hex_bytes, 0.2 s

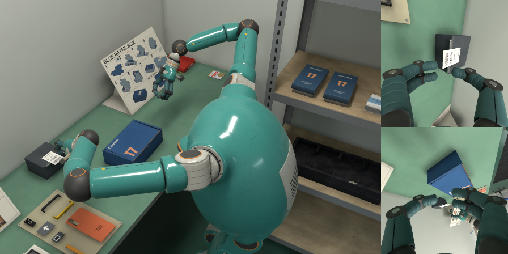R -151 1011 1449, -43 80 -42, 53 -15 -83, 25, tips 0 -21 129, 12 20 131, -12 20 131. L -509 1090 1151, -62 70 35, -61 -71 36, 24, tips 0 21 130, 12 -20 131, -12 -20 131. Base. Camera 1201, 0 63 78, 100 1 0

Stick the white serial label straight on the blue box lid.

800800800800800800CE98008008008008008008008008007ED7799216BC7F2817CED800800800800800800800800800800800800
